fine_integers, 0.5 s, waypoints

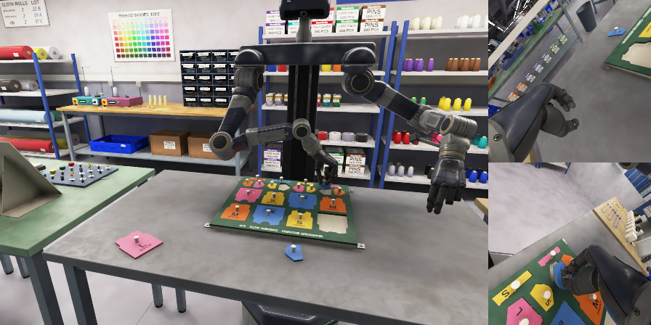R 180 121 63, 2 -4 -100, -27 96 -5, 2, tips 15 35 125, 24 51 126, 6 55 125, -10 41 59, -22 41 54. L 433 420 116, 0 -1 -100, -94 34 0, 22, tips 15 -28 125, 24 -65 125, 6 -66 126, -10 -40 66, -22 -39 59. Base. Camera 1292 90 513, -91 -24 -33, -25 97 -1
17962,12068,6275,-4302,30949,-675,246,1516,3538,12506,2428,5084,12579,608,5484,12530,-1011,4146,5926,-2172,4073,5377,43347,42012,11633,18020,-25684,54,2187,1506,-2843,12478,2358,-6497,12508,607,-6563,12559,-980,-4035,6612,-2156,-3902,5932,0,0,0

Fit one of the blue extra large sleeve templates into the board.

17783,12685,5362,-4425,30910,-549,0,1716,4438,12306,2309,4908,12494,586,5206,12366,-975,4127,5892,-2136,4072,5417,43364,41980,11638,18019,-25690,50,2178,1517,-2844,12482,2361,-6502,12506,605,-6557,12561,-985,-4057,6601,-2138,-3903,5937,5,-4,0
